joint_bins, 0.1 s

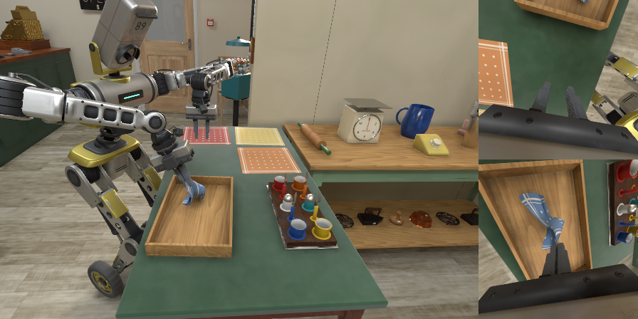R joints 121 47 -125 111 -88 52 -55, 490 -169 111, 37 19 -91, 81 42 41, 2. L joints 107 35 -94 117 105 -89 18, 360 98 143, 0 0 -100, -89 -45 0, 31. Torso joints 287. Base. Camera 909 -700 543, -38 80 -46, 89 45 4

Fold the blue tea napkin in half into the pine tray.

121 133 132 128 119 129 127 0 128 128 128 128 128 128 128 72 129 128 128 128
